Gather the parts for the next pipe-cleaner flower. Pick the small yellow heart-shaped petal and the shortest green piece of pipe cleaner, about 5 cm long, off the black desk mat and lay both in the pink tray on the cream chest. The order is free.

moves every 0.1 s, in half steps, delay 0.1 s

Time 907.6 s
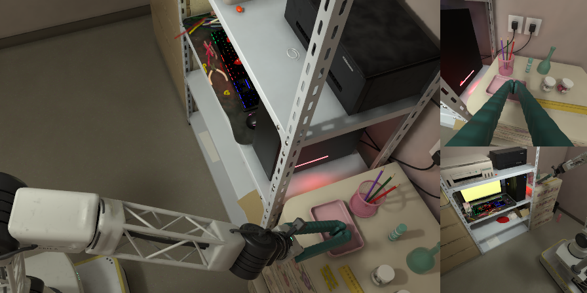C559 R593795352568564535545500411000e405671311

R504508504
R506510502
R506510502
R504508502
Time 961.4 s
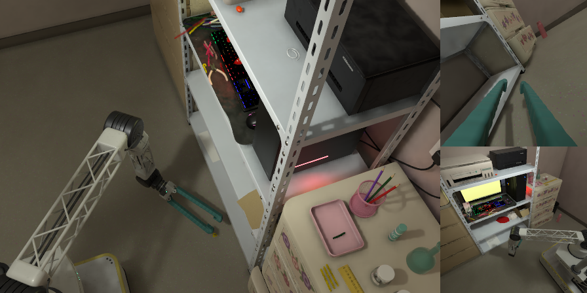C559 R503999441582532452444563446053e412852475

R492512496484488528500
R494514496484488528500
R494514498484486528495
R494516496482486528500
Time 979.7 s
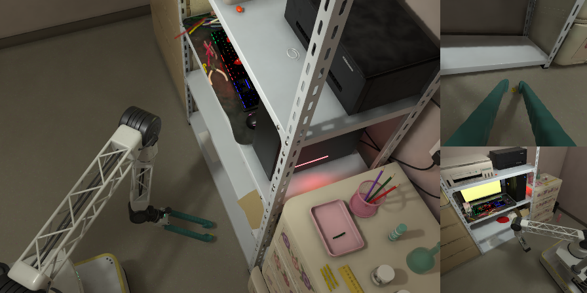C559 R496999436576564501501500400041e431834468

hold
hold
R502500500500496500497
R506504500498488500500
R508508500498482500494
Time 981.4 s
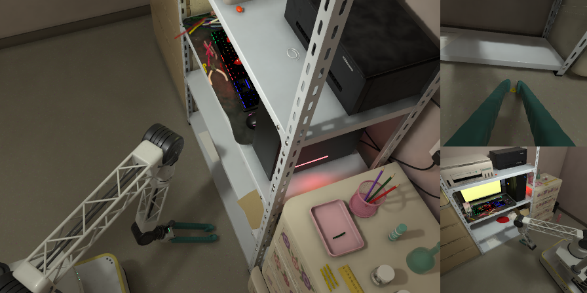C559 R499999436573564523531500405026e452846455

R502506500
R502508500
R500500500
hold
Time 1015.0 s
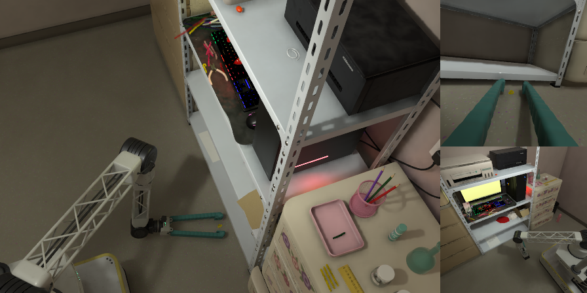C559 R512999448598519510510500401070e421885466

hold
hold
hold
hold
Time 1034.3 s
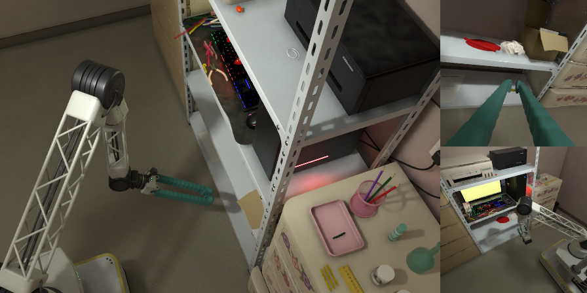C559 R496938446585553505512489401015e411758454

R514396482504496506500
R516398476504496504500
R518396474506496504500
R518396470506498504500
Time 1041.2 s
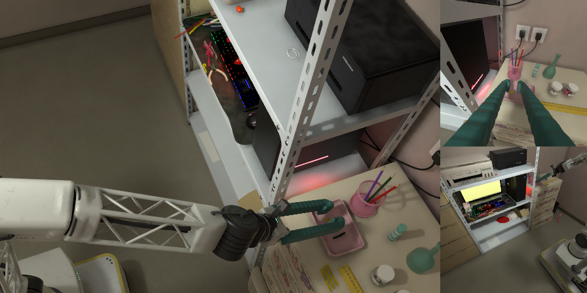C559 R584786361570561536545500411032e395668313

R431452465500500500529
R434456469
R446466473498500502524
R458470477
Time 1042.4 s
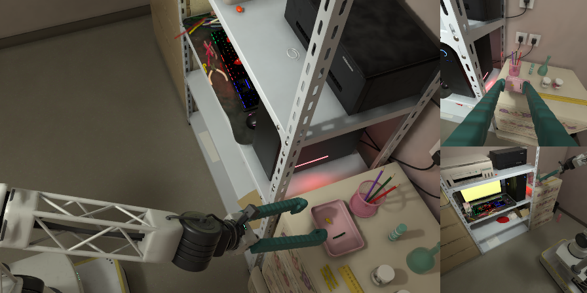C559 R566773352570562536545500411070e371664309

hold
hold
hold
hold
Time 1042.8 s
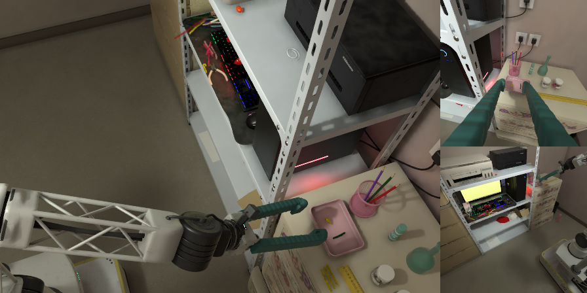C559 R566773352570562536545500411070e371664309

done
